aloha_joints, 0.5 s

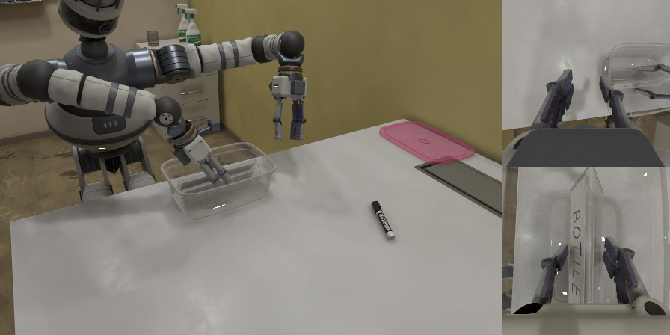R joints 133 -10 65 74 -56 -41 156, 422 208 53, 7 48 -87, 99 6 11, 61. L joints 154 86 66 103 -78 -83 22, 422 411 141, 34 -20 -92, 4 -97 23, 46. Torso joints 375. Camera 1282 -108 625, -78 37 -51, 43 90 0
[2.686, 1.493, 1.159, 1.791, -1.358, -1.450, 0.391, 0.39, 2.316, -0.178, 1.129, 1.291, -0.978, -0.715, 2.722, 0.51, 0.375]

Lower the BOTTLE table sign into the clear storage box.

[2.686, 1.493, 1.159, 1.791, -1.358, -1.450, 0.390, 0.39, 2.291, -0.191, 1.094, 1.290, -0.988, -0.675, 2.724, 0.63, 0.375]
